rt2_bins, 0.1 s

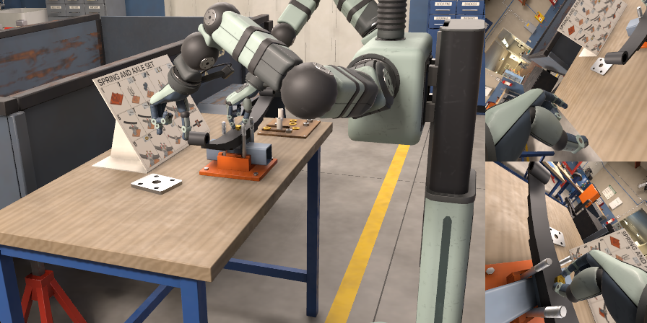R 463 -60 931, 2 2 -100, 85 53 3, 4, tips 13 28 104, 13 52 105, 6 37 55, -8 34 49. L 436 378 1041, 1 0 -100, -97 26 -1, 39, tips 12 -4 104, 12 -75 106, 5 -36 62, -8 -33 55. Base. Camera -121 1406 1388, 34 -88 -34, -93 -35 -3

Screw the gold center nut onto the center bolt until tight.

0 128 128 128 129 128 90 255 128 128 128 128 128 128 128 128 128 128 128 128 128 128 128 128 128 128 131 128 128 128 128 128 128 128 128 128 128 128 128 128 128 128
